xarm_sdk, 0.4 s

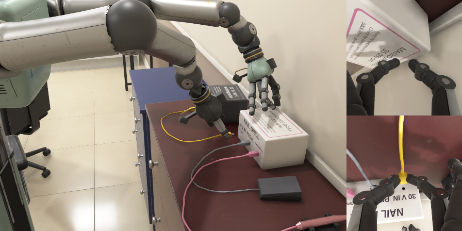R 663 -38 1046, 49 12 -86, -14 99 6, 8, tips 0 -15 144, 23 75 146, 0 10 146, -23 79 145. L 822 -19 1129, 38 -40 -84, 69 73 -4, 13, tips 0 16 145, 23 -102 130, 0 -15 146, -23 -102 129. Camera 450 -929 1575, 5 89 -46, 100 -7 -2
right.set_servo_cartesian([662.9, -38.3, 1046.0, 176.1, 30.4, -173.6])
right.set_gripper_position(53)
right.move_thumb(0.0, -15.5, 144.2)
right.move_index(23.0, 75.3, 145.9)
right.move_middle(0.0, 10.1, 145.9)
right.move_ring(-23.0, 78.7, 144.8)
left.set_servo_cartesian([821.6, -19.0, 1129.0, -177.5, 33.0, 138.0])
left.set_gripper_position(91)
left.move_thumb(0.0, 16.2, 144.7)
left.move_index(23.0, -101.9, 129.9)
left.move_middle(0.0, -14.9, 146.2)
left.move_ring(-23.0, -102.3, 129.1)

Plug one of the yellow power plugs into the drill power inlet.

right.set_servo_cartesian([672.9, -41.4, 1045.0, 175.8, 30.4, -173.2])
right.set_gripper_position(0)
right.move_thumb(0.0, -0.3, 137.5)
right.move_index(23.0, 77.1, 145.0)
right.move_middle(0.0, -13.9, 132.8)
right.move_ring(-23.0, 77.7, 144.8)
left.set_servo_cartesian([821.4, -19.0, 1129.7, -177.5, 33.1, 138.0])
left.set_gripper_position(92)
left.move_thumb(0.0, 16.2, 145.1)
left.move_index(23.0, -103.9, 128.0)
left.move_middle(0.0, -15.3, 146.3)
left.move_ring(-23.0, -102.3, 128.8)
